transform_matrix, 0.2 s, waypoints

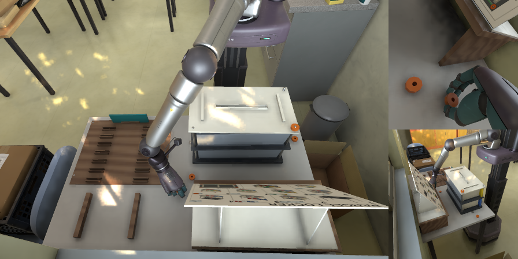R 553 -245 18, 0 0 -100, 77 64 0, 20, tips 15 31 124, 24 65 126, 6 67 126, -10 40 63, -21 40 56. Base. Camera 887 -115 917, -57 -7 -82, -3 100 -6
matrix: -0.643 0.766 0.001 0.553 0.766 0.643 0.002 -0.245 0.001 0.002 -1.000 0.018; gripper: 0.020; thumb: 0.015 0.031 0.124; index: 0.024 0.065 0.126; middle: 0.006 0.067 0.126; ring: -0.010 0.040 0.063; little: -0.021 0.040 0.056
base: 0.000 0.000 0.000

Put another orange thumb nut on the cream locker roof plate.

matrix: -0.747 0.665 -0.001 0.547 0.665 0.747 0.002 -0.246 0.002 0.001 -1.000 0.068; gripper: 0.005; thumb: 0.016 0.043 0.121; index: 0.023 0.059 0.124; middle: 0.006 0.059 0.123; ring: -0.010 0.040 0.061; little: -0.021 0.040 0.054
